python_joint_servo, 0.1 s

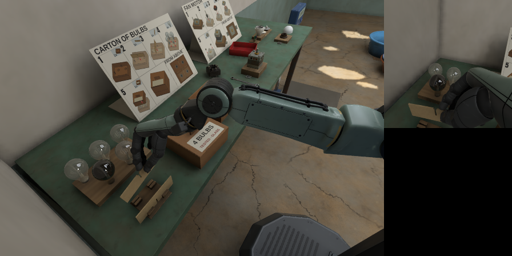R joints -19 -2 101 16 -52 21, 553 255 103, 2 51 -86, 100 5 5, 0, tips 19 50 148, 31 66 150, 8 66 150, -13 52 68. Torso joints 785. Camera 246 413 546, 46 -54 -71, -80 -60 -6
arm.servo_j([-0.325, -0.035, 1.755, 0.273, -0.911, 0.374])
arm.gripper.move(0.000)
arm.move_thumb(0.019, 0.050, 0.148)
arm.move_index(0.031, 0.066, 0.150)
arm.move_middle(0.008, 0.066, 0.150)
arm.move_ring(-0.013, 0.052, 0.068)
torso.move(0.785)

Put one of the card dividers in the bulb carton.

arm.servo_j([-0.226, -0.036, 1.834, 0.360, -1.007, 0.300])
arm.move_thumb(0.021, 0.069, 0.141)
arm.move_index(0.028, 0.057, 0.146)
arm.move_middle(0.007, 0.057, 0.145)
